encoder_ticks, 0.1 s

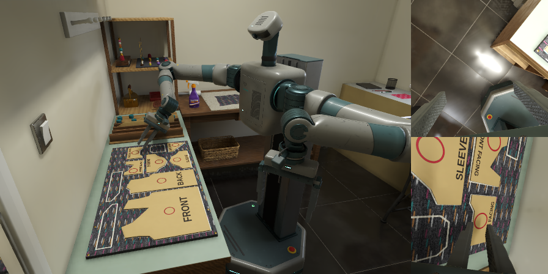R joints 92 52 -112 130 38 -78 11, 603 -278 65, 60 -12 -79, 77 -16 61, 24. L joints 88 99 -78 132 -83 97 -112, 334 512 173, 0 0 -100, 57 -82 0, 128. Torso joints 660. Base. Camera 760 949 679, -35 -83 -44, -92 39 -1
3093,2639,772,3530,2483,1161,2177,24,3050,3175,1166,3549,1106,3157,776,128,660,0,0,2048

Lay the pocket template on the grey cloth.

3099,2641,769,3531,2492,1163,2165,24,3050,3175,1166,3549,1106,3157,776,128,660,0,0,2048
